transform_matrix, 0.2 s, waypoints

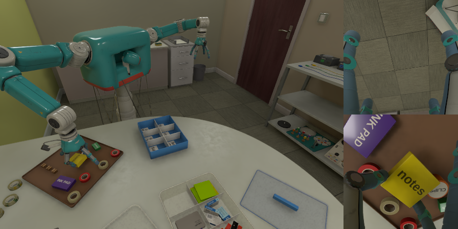R 326 -541 67, 0 -1 -100, -31 95 0, 50, tips 0 -31 123, 88 0 116, 0 33 123, -89 0 114. L 363 455 275, 0 0 -100, 0 -100 0, 126, tips 0 73 123, 73 0 123, 0 -73 123, -73 0 123. Base. Camera 937 -741 645, -47 68 -56, 82 57 0
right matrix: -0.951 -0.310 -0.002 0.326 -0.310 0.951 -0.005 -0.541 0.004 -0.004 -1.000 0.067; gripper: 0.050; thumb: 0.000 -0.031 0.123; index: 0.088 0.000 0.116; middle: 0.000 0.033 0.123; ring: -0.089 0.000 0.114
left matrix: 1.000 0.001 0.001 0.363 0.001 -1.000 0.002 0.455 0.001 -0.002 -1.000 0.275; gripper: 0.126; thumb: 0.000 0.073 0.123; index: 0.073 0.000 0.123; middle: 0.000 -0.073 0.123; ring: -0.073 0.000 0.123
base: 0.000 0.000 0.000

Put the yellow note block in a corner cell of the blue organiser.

right matrix: -0.972 -0.235 -0.004 0.337 -0.235 0.972 -0.001 -0.506 0.004 0.000 -1.000 0.103; gripper: 0.036; thumb: 0.000 -0.022 0.120; index: 0.086 0.000 0.117; middle: 0.000 0.019 0.119; ring: -0.083 0.000 0.118
left matrix: 1.000 0.001 -0.001 0.364 0.001 -1.000 0.000 0.456 -0.001 0.000 -1.000 0.275
